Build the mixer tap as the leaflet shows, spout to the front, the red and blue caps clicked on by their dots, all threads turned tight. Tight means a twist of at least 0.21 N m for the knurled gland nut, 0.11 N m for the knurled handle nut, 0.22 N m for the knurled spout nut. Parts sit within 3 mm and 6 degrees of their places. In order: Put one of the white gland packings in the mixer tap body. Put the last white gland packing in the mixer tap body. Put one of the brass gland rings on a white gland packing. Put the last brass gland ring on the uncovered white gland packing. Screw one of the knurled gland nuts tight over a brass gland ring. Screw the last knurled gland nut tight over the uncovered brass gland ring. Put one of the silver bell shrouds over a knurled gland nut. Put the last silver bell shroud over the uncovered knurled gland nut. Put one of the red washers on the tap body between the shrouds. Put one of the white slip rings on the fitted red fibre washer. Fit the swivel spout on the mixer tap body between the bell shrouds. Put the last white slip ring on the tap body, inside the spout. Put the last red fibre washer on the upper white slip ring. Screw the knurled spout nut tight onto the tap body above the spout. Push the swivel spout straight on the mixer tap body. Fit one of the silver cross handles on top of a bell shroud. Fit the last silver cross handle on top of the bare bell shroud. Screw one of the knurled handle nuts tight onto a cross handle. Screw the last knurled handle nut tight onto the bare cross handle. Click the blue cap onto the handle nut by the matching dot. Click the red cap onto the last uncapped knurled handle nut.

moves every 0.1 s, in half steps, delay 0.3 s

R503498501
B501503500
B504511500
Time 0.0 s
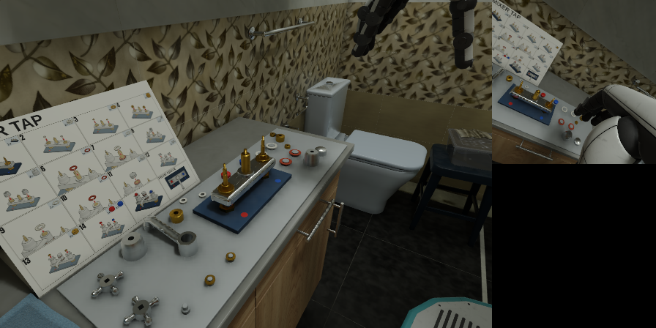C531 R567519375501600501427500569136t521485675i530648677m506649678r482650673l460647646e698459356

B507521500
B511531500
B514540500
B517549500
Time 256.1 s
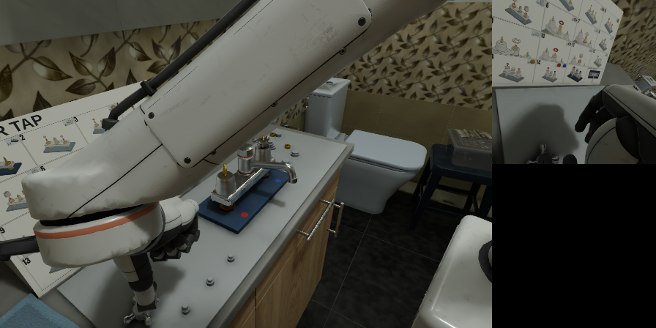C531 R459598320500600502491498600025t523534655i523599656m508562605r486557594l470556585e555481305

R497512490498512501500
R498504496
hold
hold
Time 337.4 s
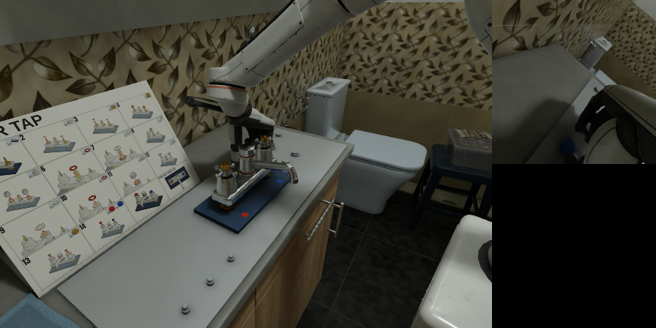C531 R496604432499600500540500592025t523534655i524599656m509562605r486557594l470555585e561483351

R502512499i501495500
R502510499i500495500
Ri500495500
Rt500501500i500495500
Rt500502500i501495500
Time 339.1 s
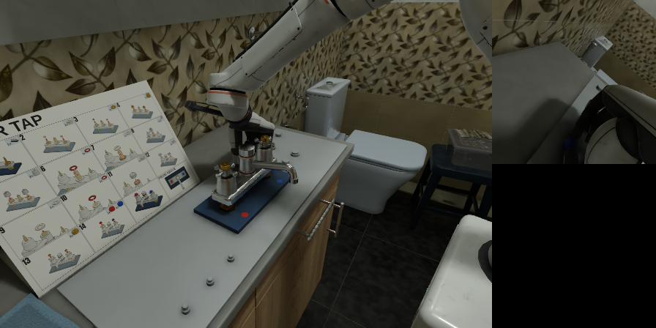C531 R496606432499600500540500592008t525544655i526584656m509561600r486557589l470556581e560484352

R501440497500468500500m500500496r500501496l500501497
R502434495500466500500
R503428492500466500500m500501496r499501497l500501497
R506430486500466500500
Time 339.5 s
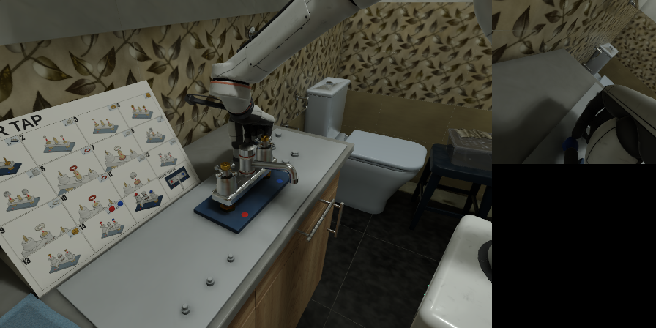C531 R496600432500600500530500596008t525544655i525584657m509562595r486557585l470557577e564480350

R511434478500468500500r500502498l500501498
R518440470500468500500m500501499r500502499l500501499
R525448462501468502500
R533458456498468501500m500501499r499502499
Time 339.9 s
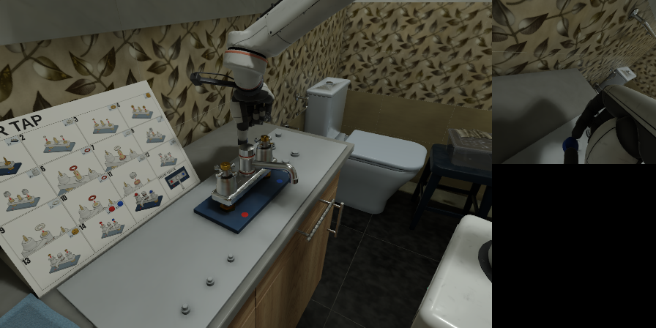C531 R496585430500600501504499600008t525544655i525584657m509563590r486558581l469559573e575471344

R539468453498468501500
R541474452498466501500
R540482455498466501500
R534488462497468499500
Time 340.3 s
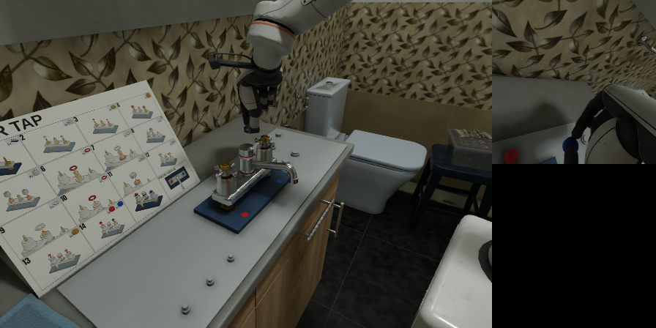C531 R502573421500600501476499597009t525544655i525584657m509564589r486561580l469560572e592462333

R522496473497476499500
R511502486498482501500
R506504495498490501500
R502500499
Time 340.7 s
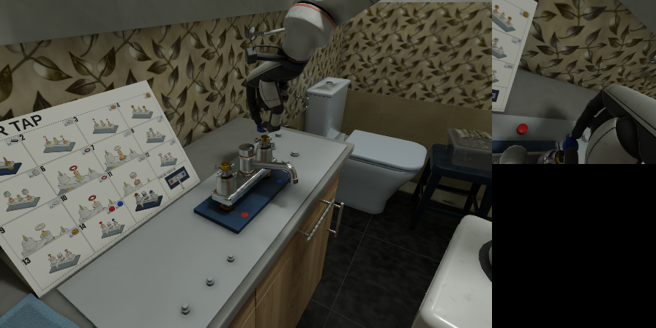C531 R510570412500600501453499588009t525544655i525584657m509564589r485561579l469560572e602459326

hold
hold
hold
hold
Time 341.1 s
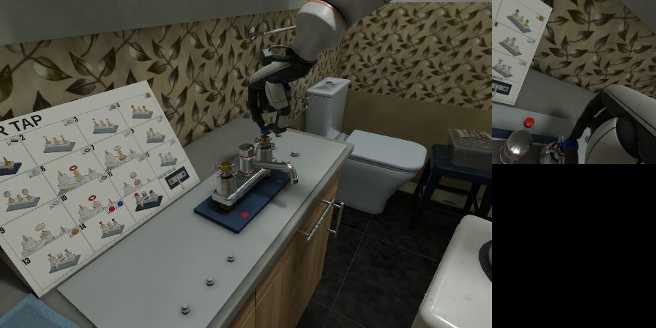C531 R510570411499600501447499585009t525544655i525584657m509564589r485561579l469560572e603459325

R501502497
R499506498
R499512498
R500512500
R502508499
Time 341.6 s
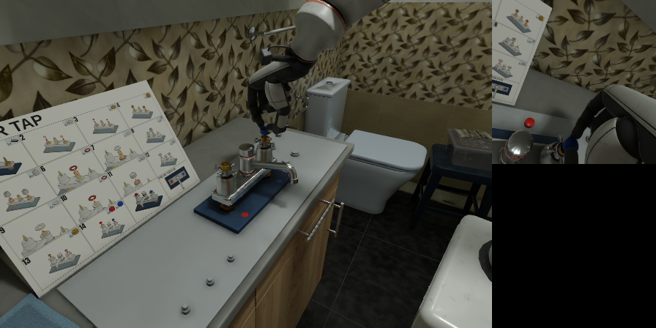C531 R510571411499600500447499585009t525544655i525584657m509564589r485561579l469560572e603459326

R502504499
hold
hold
hold
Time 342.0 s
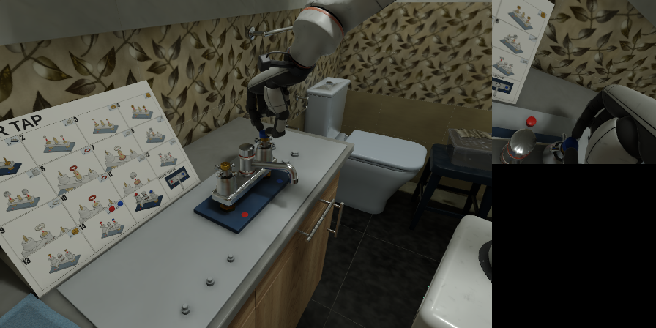C531 R510573411499600500447499585009t525544655i525584657m509564589r485561579l469560572e602459326

R502500499
R503500501
R503500501t500508497i502491496
R502506499
R502512499
R502514499
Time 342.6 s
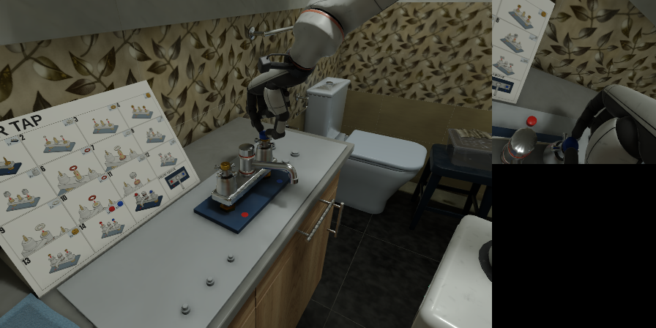C531 R510574411499600500447499585009t525544655i525584657m509564589r485561579l469560572e602460327

R502514499
R502514499
hold
R502506499
